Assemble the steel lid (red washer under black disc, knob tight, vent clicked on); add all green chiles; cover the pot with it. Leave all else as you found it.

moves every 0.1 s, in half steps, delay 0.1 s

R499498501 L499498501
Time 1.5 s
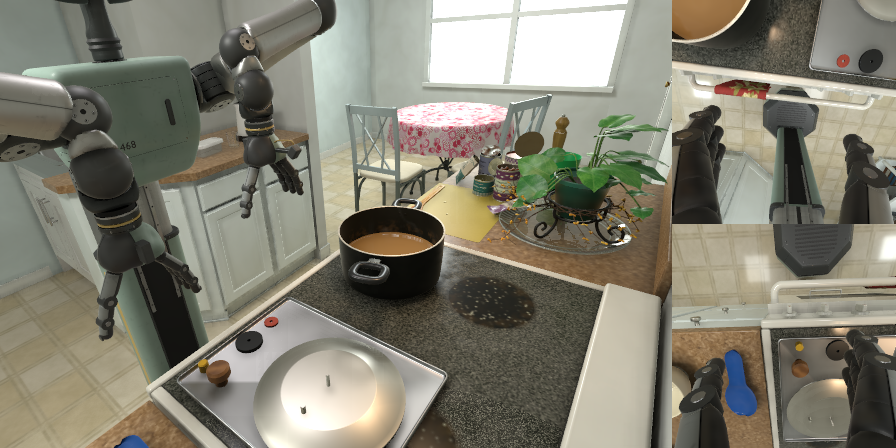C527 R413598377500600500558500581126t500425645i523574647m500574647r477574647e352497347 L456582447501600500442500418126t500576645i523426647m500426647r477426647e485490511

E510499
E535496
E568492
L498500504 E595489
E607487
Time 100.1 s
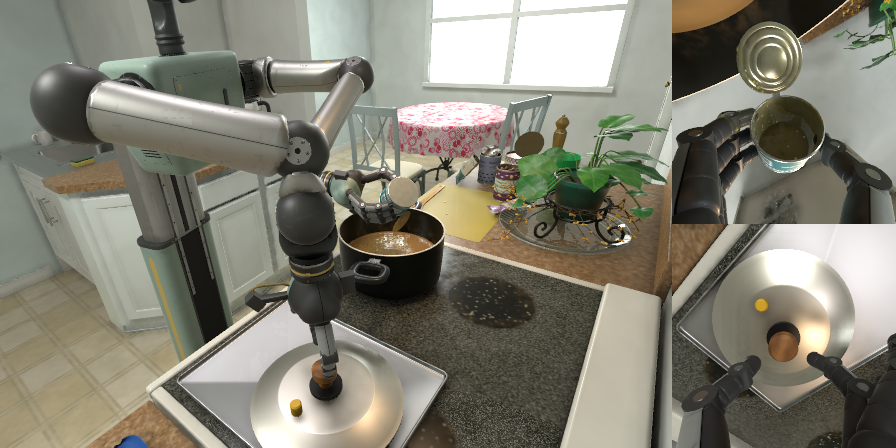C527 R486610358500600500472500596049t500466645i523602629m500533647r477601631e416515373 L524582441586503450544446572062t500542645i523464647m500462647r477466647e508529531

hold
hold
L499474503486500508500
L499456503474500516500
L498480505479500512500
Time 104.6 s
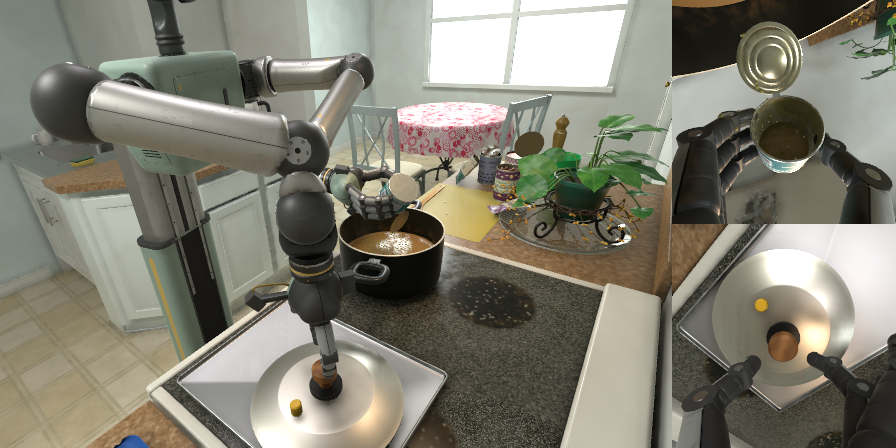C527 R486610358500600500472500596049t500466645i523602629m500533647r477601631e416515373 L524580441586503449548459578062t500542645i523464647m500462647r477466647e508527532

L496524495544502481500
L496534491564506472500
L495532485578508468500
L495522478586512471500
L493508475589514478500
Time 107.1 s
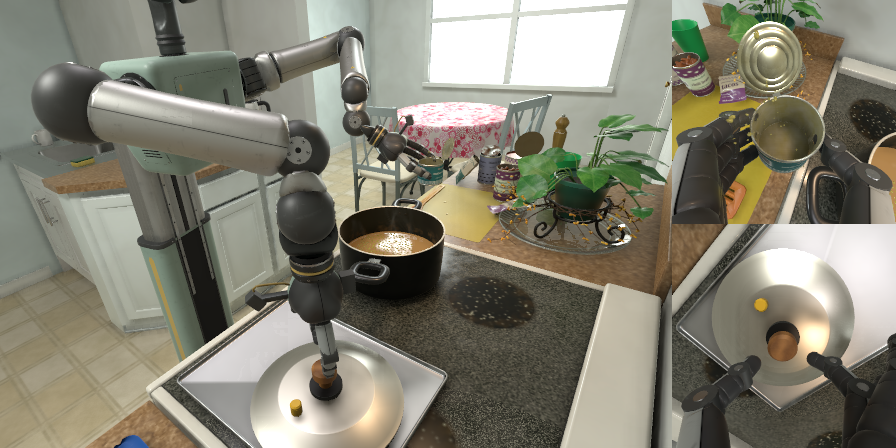C527 R486610358500600500472500596049t500466645i523602629m500533647r477601631e416516373 L557590505581555479475500403062t500542645i523464647m500462647r477466647e505511584

L568516610500484500500
L567516612499484498500e458538578
L568514610499484498500e461540565
L566516611500486500500e468530551
L566516611500486500500e472516536
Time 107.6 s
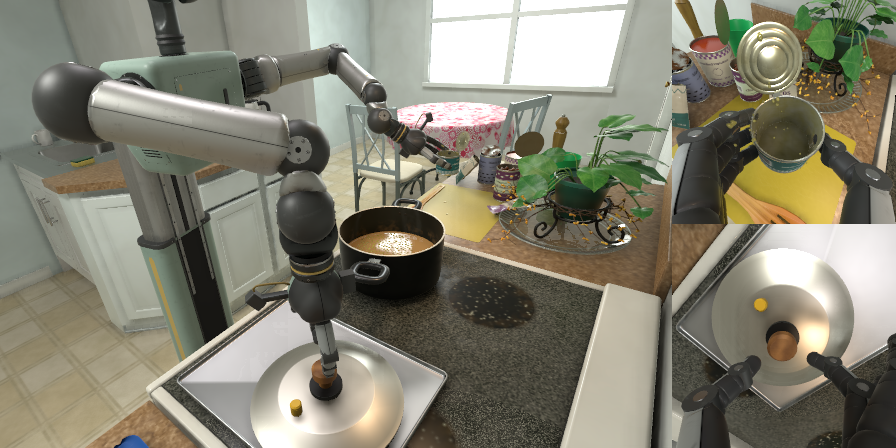C527 R486610358500600500472500596049t500466645i523602629m500533647r477601631e416516373 L576595535583555492490500400062t500542645i523464647m500462647r477466647e494523609

L568516610499484498500e480514524
L570522605499484498500e494508507
L575534596500486500500e509510491
L578556562500492500500e534514463
L579580531e553524437
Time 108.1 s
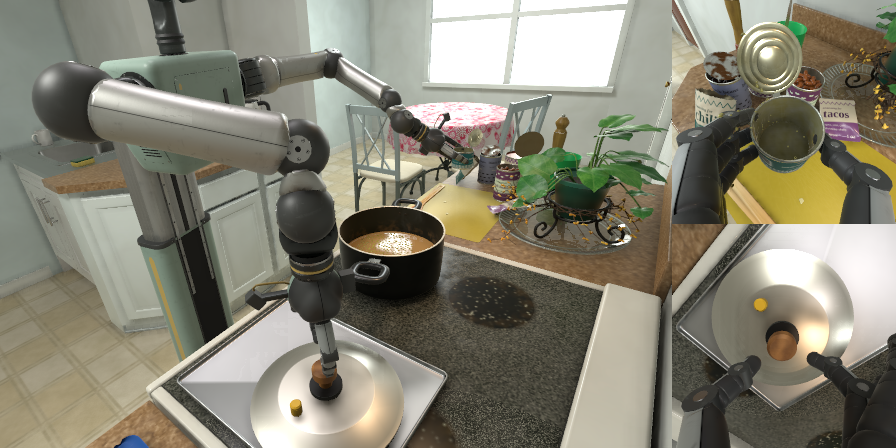C527 R486610358500600500472500596049t500466645i523602629m500533647r477601631e416515373 L597602563583555503504500400062t500542645i523464647m500462647r477466647e489527615

L573584507
L559576500
L540564497
L527554497
L515540495
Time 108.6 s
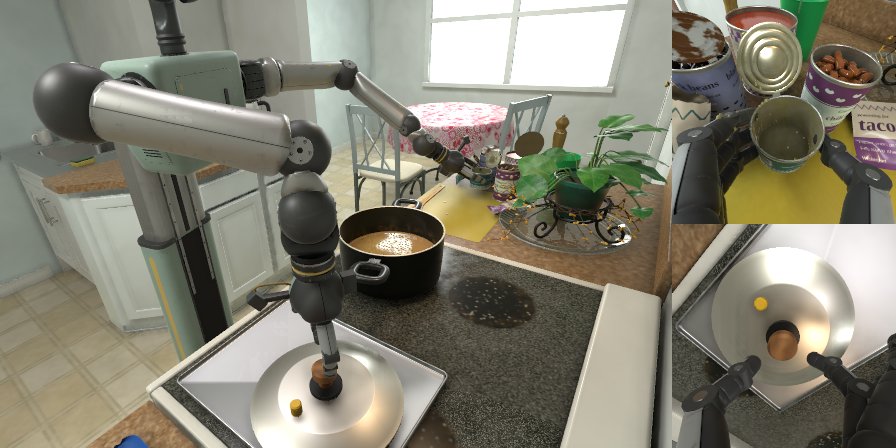C527 R486610358500600500472500596049t500466645i523602629m500533647r477601631e416515373 L614623566583555503504500400062t500542645i523464647m500462647r477466647e501535599

L507528497
L501512497
hold
hold
hold
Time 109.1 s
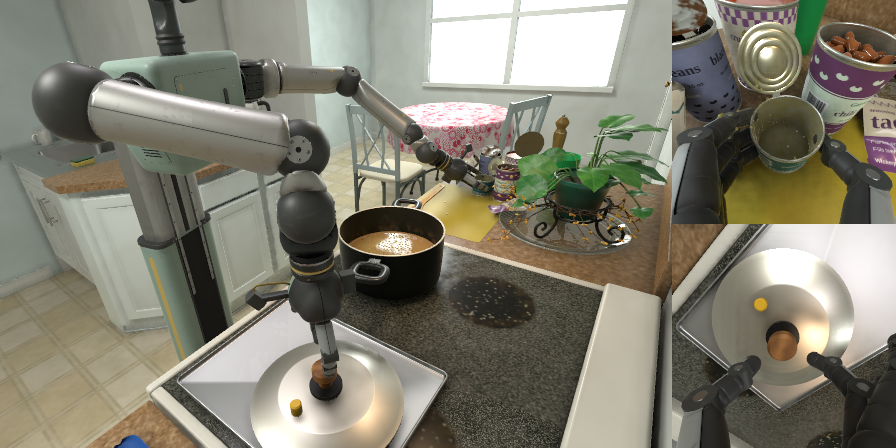C527 R486610358500600500472500596049t500466645i523602629m500533647r477601631e416515373 L616629566584555503504500400062t500542645i523464647m500462647r477466647e503540594

hold
hold
L497498499
hold
L499498498
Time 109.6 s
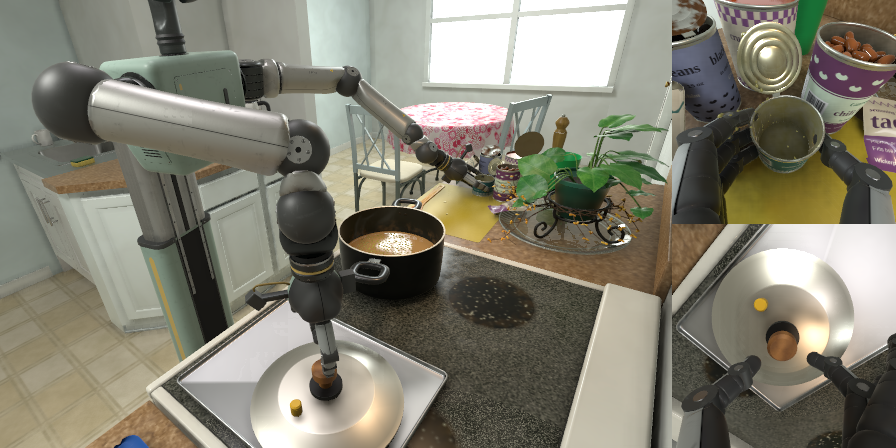C527 R486610358500600500472500596049t500466645i523602629m500533647r477601631e416515373 L616629566584555503504500400062t500542645i523464647m500462647r477466647e503540594

hold
L497498499
hold
Lt500494500i500503500m500503500r500503500
Lt500500499i500501500m500501500r500501500
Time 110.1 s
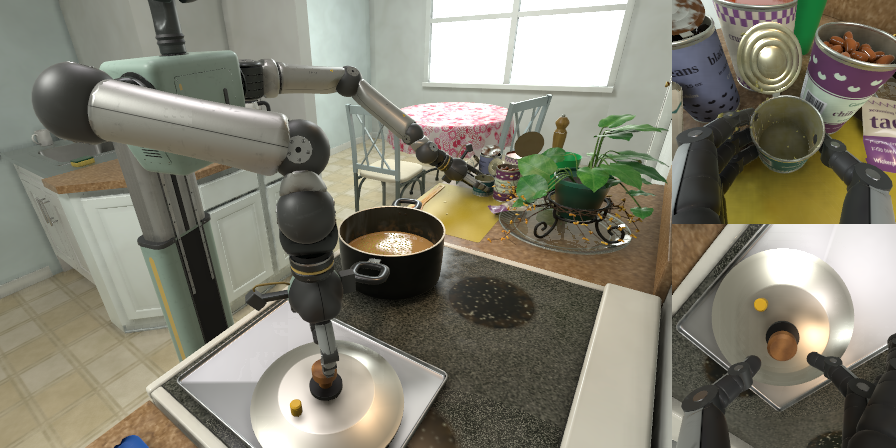C527 R486610358500600500472500596049t500466645i523602629m500533647r477601631e416515373 L616629565584555503504500400062t500542645i523464647m500462647r477466647e503540593

Lt500501500i500499500m500499500r500499500
Lt500501500m500499500r500499500
Li500498500m500498500r500498500
Lt500501500m500498500
Lt500505500i500495500m500495500r500495500
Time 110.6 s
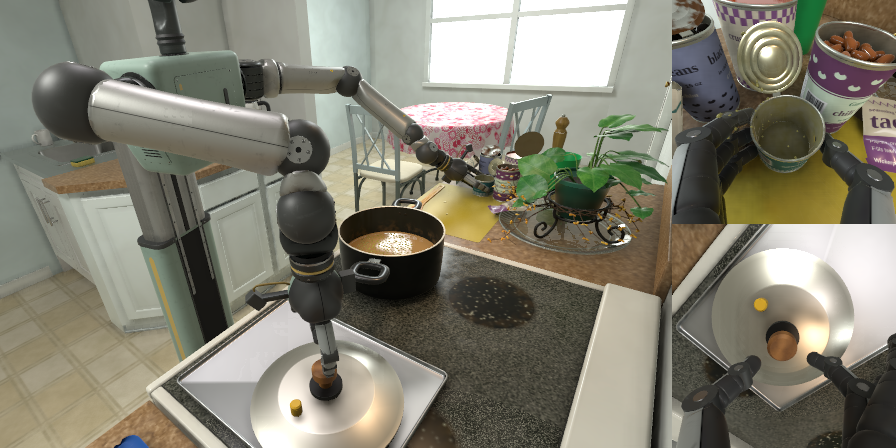C527 R486610358500600500472500596049t500466645i523602629m500533647r477601631e416515373 L616629565584555503504500400066t500544645i523462647m500460647r477464647e503540593

Lt500508500i500490500m500492500r500488500
Lt500508500i500490500m500492500r500488500
Lt500504500
hold
hold
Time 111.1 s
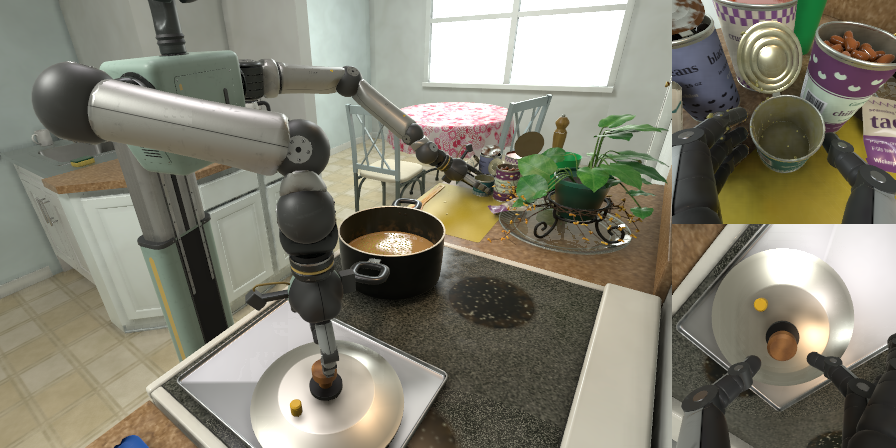C527 R486610358500600500472500596049t500466645i523602629m500533647r477601631e416515373 L616629565584555503504500400081t500551645i523452647m500452647r477452647e503540593

L487490499
L467478499e487496530
L451466498e475488548
L438458499e474478549
R496498502 L437456497e474474544
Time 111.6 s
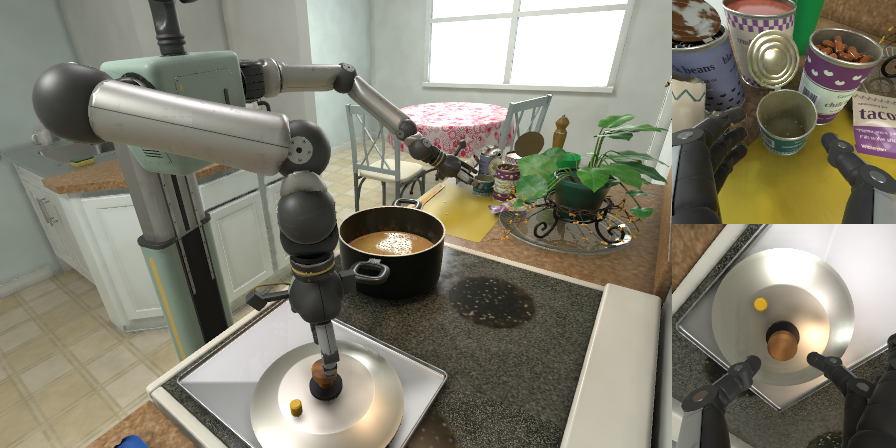C527 R486610358500600500472500596049t500466645i523602629m500533647r477601631e416516373 L609624565584555503504500400081t500551645i523452647m500452647r477451647e500538600

L445462498e474480540
L455468496e477490532
L462472497
L473482499
hold
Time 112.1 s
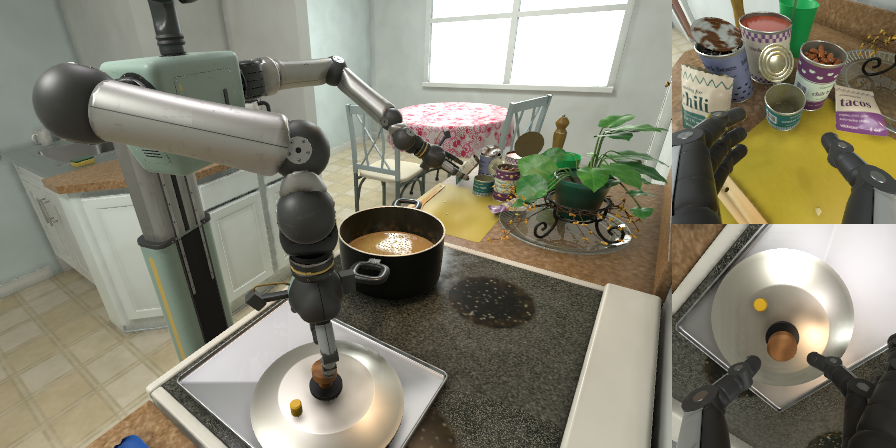C527 R486610358500600500472500596049t500466645i523602629m500533647r477601631e416516373 L596615564584555503504500400081t500551645i523452647m500452647r477451647e492533612

L496496500
hold
hold
R495520498 L498498501
R495542498
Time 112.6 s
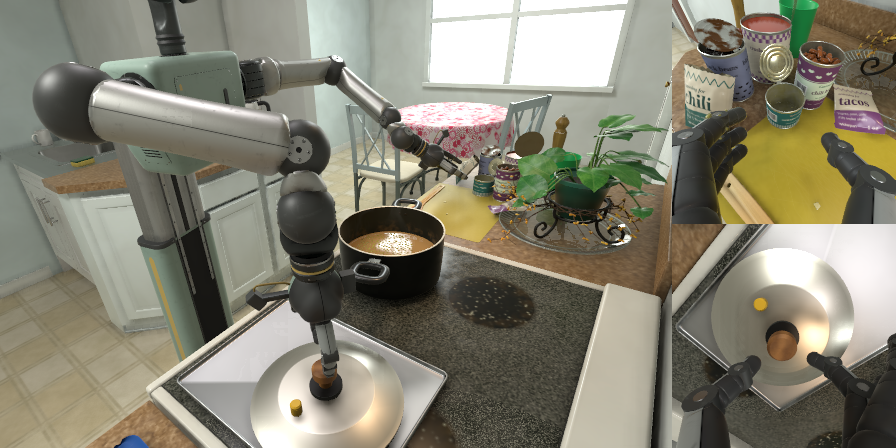C527 R486610358500600500472500596049t500465645i523602629m500533647r477601631e416516373 L595615564584555503504500400081t500551645i523452647m500452647r477451647e491533613

R497544497
R499530498
R497516499
R496504502
hold
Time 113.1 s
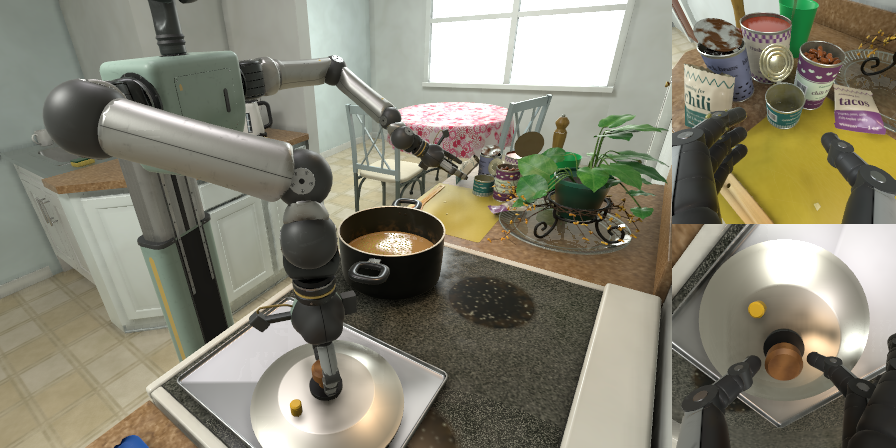C527 R486619357500600500472500596049t500465645i523602629m500533647r477601631e417520373 L596615564584555503504500400081t500551645i523452647m500452647r477451647e491533613

hold
hold
hold
R497500499
R497500499
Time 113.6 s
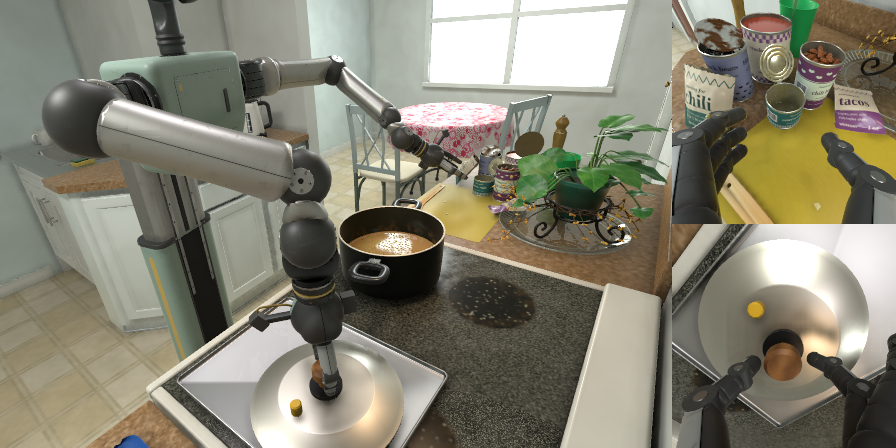C527 R486619358500600500472500596049t500465645i523602629m500533647r477601631e417520373 L596615564584555503504500400081t500551645i523452647m500452647r477451647e491533613

R497500499
hold
hold
Rt500503500m500496500r500502498
Rt500505500m500495500
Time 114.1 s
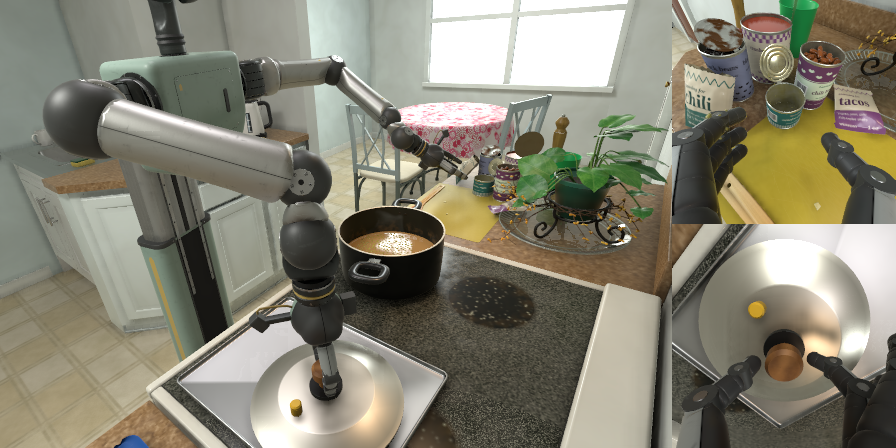C527 R486619357500600500472500596049t500466645i523602629m500533647r477601631e417521373 L596615564584555503504500400081t500551645i523452647m500452647r477451647e491533613

Rm500495500
Rt500505500m500495500
Rt500505500m500495500
Rt500505500m500495500
Rt500505500m500499500
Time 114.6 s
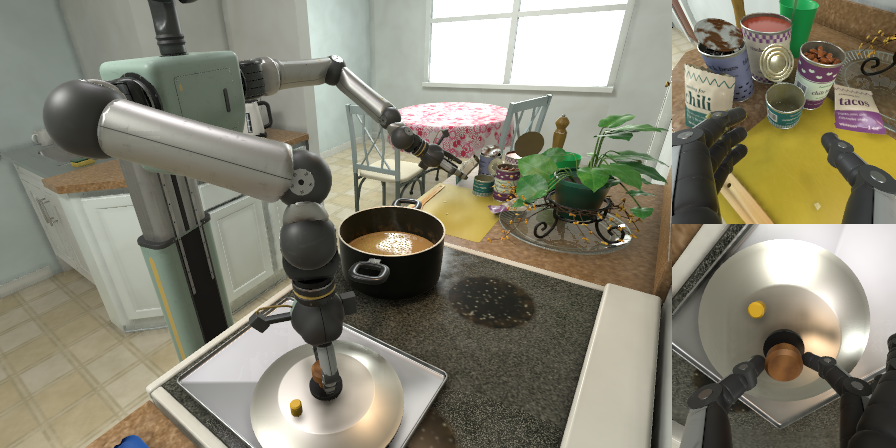C527 R486619357500600500472500596037t500471645i523602629m500527647r477600631e417521373 L596615564584555503504500400081t500551645i523452647m500452647r477451647e491533613

Rt500508498i500499502m500487496r500501499
Rt500516494i500497503m500474490r500498502
Rt500523491i500494505m500464483r500495504
Ri500494505m500465484r500493505
Rt500523491i500494505m500465484r500493505
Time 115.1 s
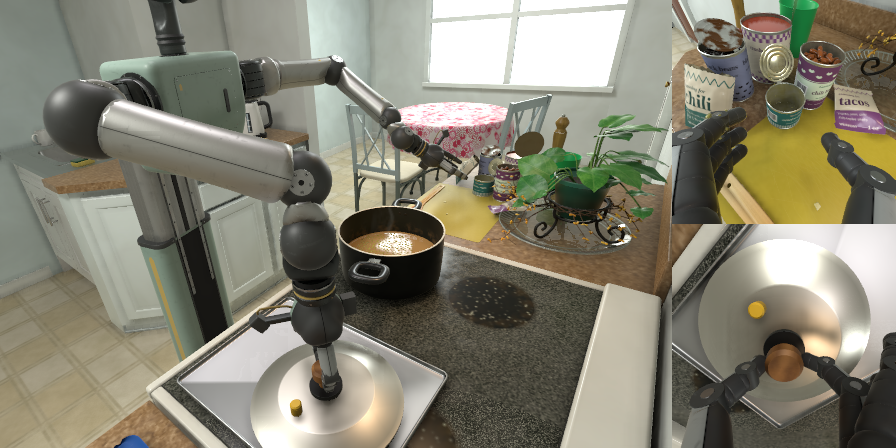C527 R486620357500600500472500596033t500474645i523599632m500525646r477597634e417521373 L596615564584555503504500400081t500551645i523452647m500452647r477451647e491533613

Ri500494505r500493505
Ri500493505r500493504
Ri500493505r500493504
Ri500493504r500494503
Ri500494504r500494503
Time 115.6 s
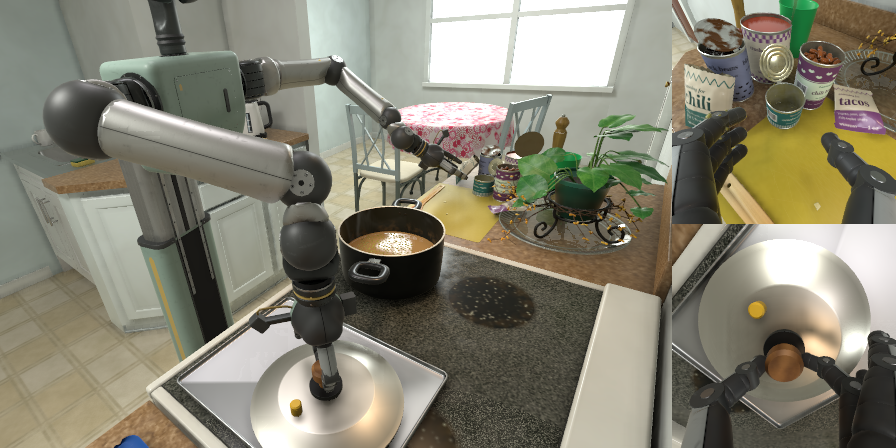C527 R486620357500600500472500596033t500474644i523590639m500525646r477586641e417521373 L596615564584555503504500400081t500551645i523452647m500452647r477451647e491533613

R496496502r500494503
Ri500496502r500494503
Ri500498501
hold
Ri500498501
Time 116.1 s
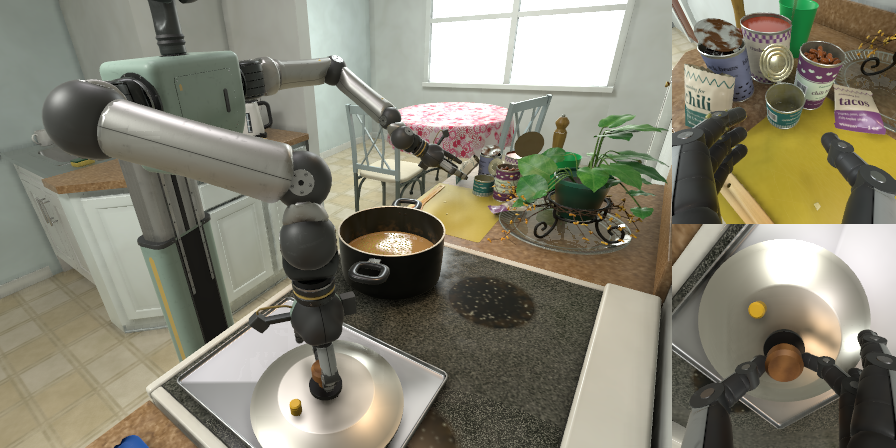C527 R485620358500600500472500596033t500474644i523583643m500525646r477579645e417521373 L596615564584555503504500400081t500551645i523452647m500452647r477451647e491533613

R496490502
R496468502
R500438504
R503412512
R503398523e504446514
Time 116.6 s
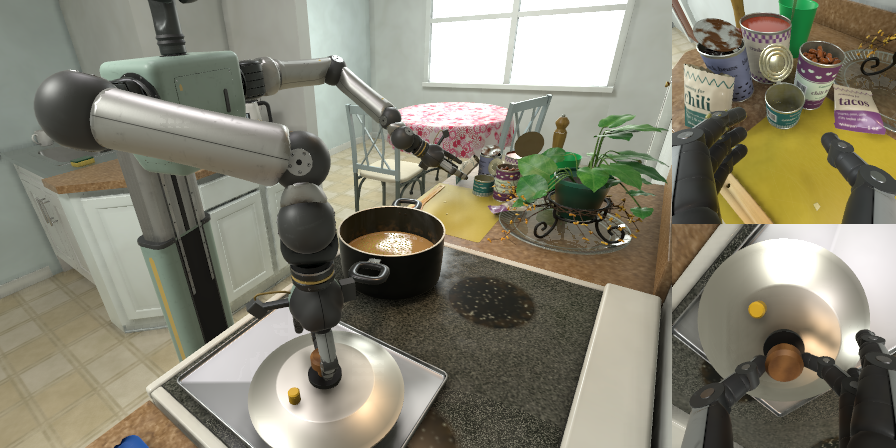C527 R486611358500600500472500596033t500474644i523582644m500525646r477578645e416518373 L596615564584555503504500400081t500551645i523452647m500452647r477451647e491533613

R506392528e507432521
R509392531e513426529
R512398536e516426537
R517406547e519430542
R524436568e527450541
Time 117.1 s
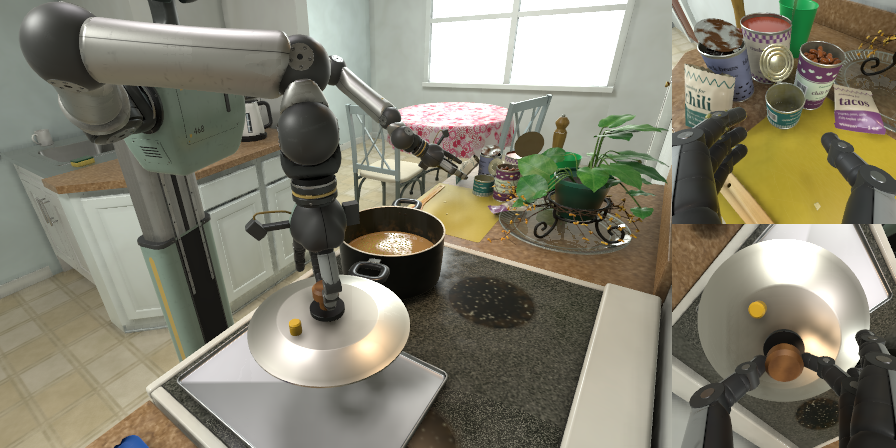C527 R489584366501600500472500596033t500474644i523582644m500525646r477578645e416500378 L596615564584555503504500400081t500551645i523452647m500452647r477451647e491533613

R530468587
R537488598e543484538
R537496599e545484543
R537498598e548490544
R535498598e547498543
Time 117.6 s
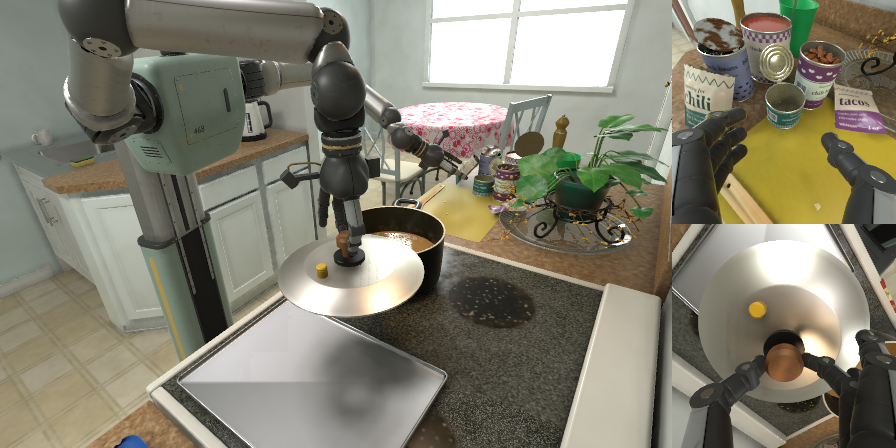C527 R499578390500600500472500596033t500474644i523582644m500525646r477578645e424491388 L596615564583555503504500400081t500551645i523452647m500452647r477451647e491533613

R536498600e551502545
R535498598e552506549
R537498598e553506555
R537498598e552504562
R536498596e548494573
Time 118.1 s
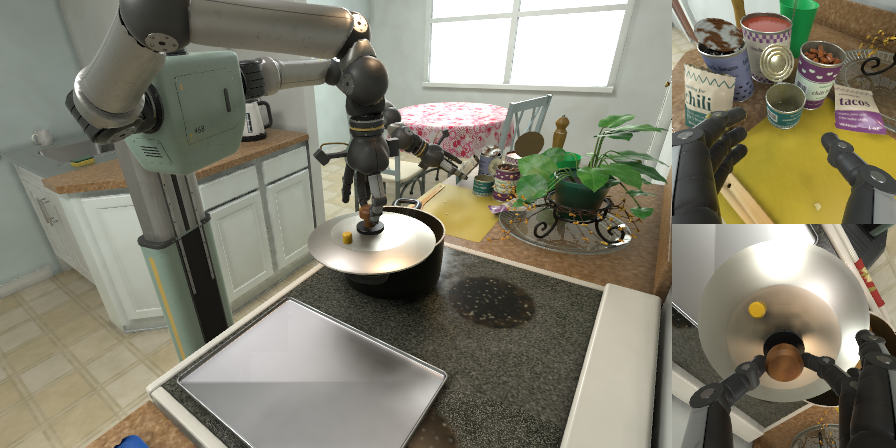C527 R510579418500600500472500596033t500474644i523582644m500525646r477578645e436491400 L596615565584555503504500400081t500551645i523452647m500452647r477451647e491533613

R533498595e544496575
R529498586e542506569
R524502575e537514560
R520506561e532516553
R518508551e528516549
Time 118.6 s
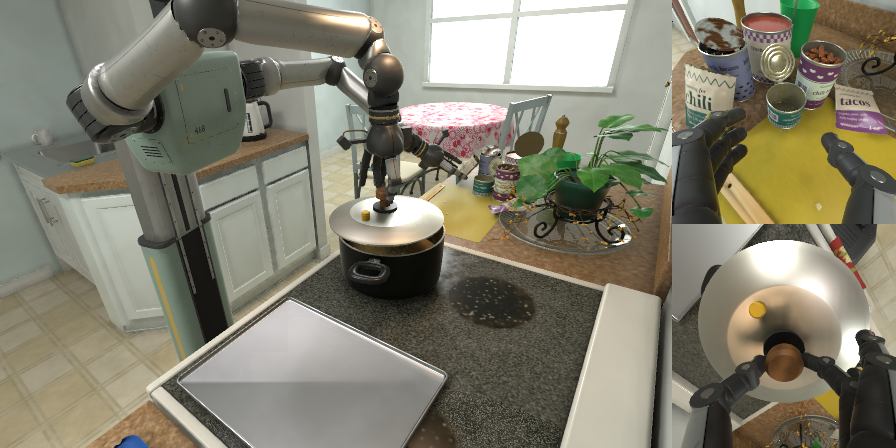C527 R519580441500600499472500596033t500474644i523582644m500525646r477578645e447491417 L596615565584555503504500400081t500551645i523452647m500452647r477451647e491533613

R513508540e522516540
R508506529e516514532
R500502515e511510519
R497498503e507506512
R495496498e503502507
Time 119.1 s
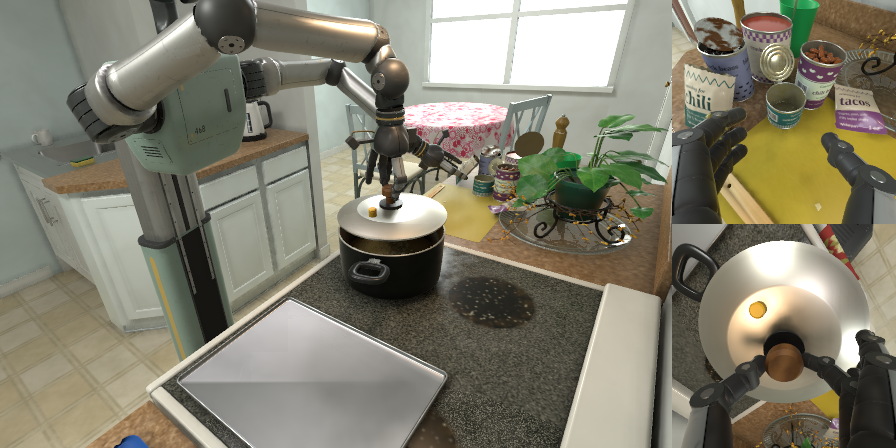C527 R523583450500600500472500596033t500474644i523582644m500525646r477578645e452494426 L596615565583555503504500400081t500551645i523452647m500452647r477451647e491533613

hold
hold
hold
hold
hold
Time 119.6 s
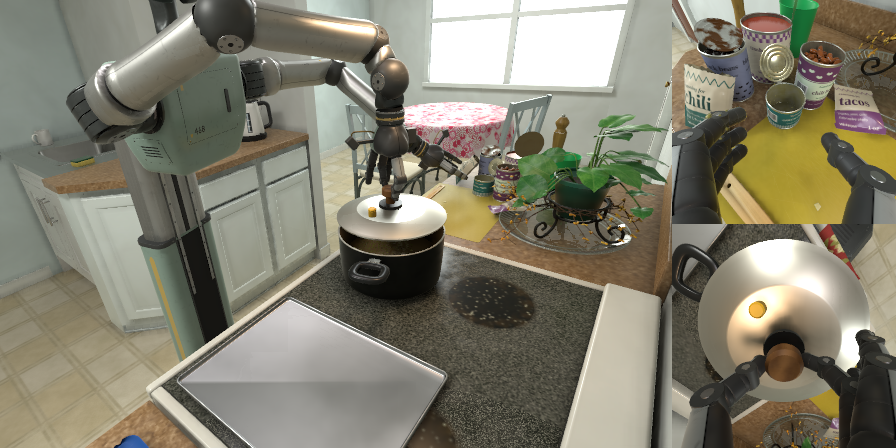C527 R523583449500600500472500596033t500474644i523582644m500525646r477578645e452494426 L596615565584555503504500400081t500551645i523452647m500452647r477451647e491533613

R495496498
hold
hold
hold
R495506498
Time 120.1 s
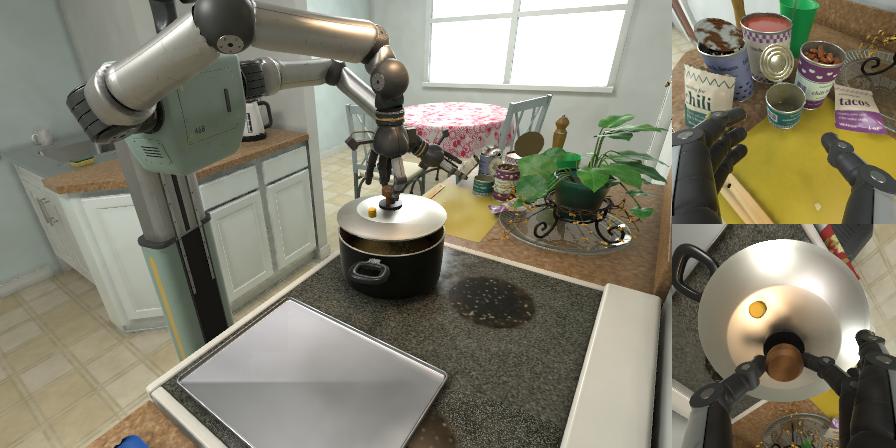C527 R523583449500600500472500596033t500474644i523582644m500525646r477578645e452494425 L596615565584555503504500400081t500551645i523452647m500452647r477451647e491533613

R495514493
R494518492
R495516493
R496516495
R495516498
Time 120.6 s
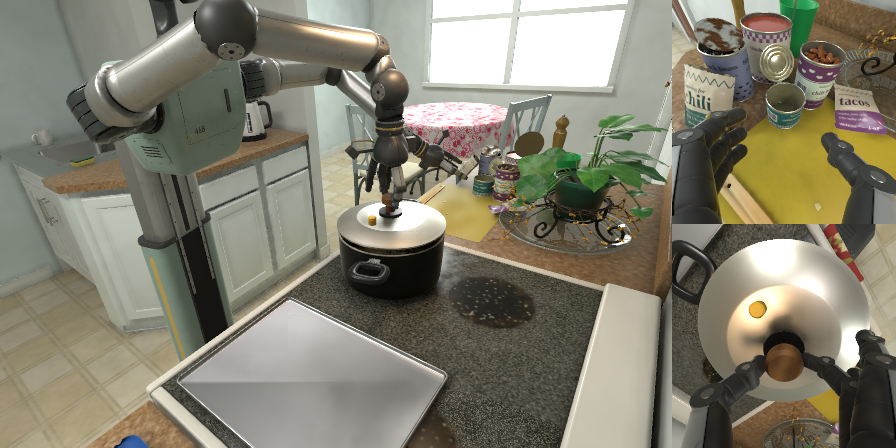C527 R523588448500600500472500596033t500474644i523582644m500525646r477578645e452496424 L596615564584555503504500400081t500551645i523452647m500452647r477451647e491533613

R495516498
R497512499
R497506499
hold
hold
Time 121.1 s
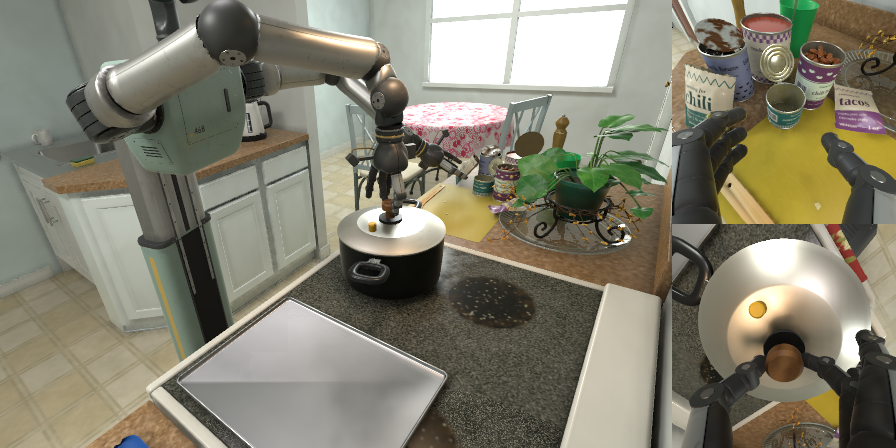C527 R523591448500600500472500596033t500474644i523582644m500525646r477578645e453498423 L595615565584555503504500400081t500551645i523452647m500452647r477451647e491533613

R497496499
hold
hold
hold
R496496500
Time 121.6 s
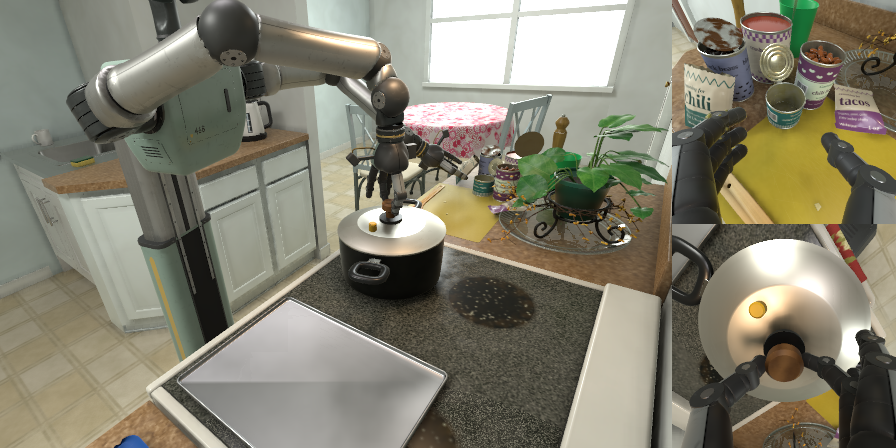C527 R523591448500600500472500596033t500474644i523582644m500525646r477578645e453498423 L596615565584555503504500400081t500551645i523452647m500452647r477451647e491533613

hold
hold
hold
hold
hold
